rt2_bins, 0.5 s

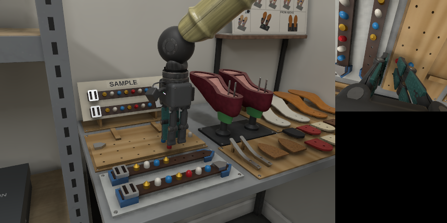R 794 -61 47, -1 0 -100, 100 -4 -1, 23. Camera 291 218 325, 83 -43 -35, -45 -89 2

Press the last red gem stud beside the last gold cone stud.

0 138 122 107 128 128 128 202
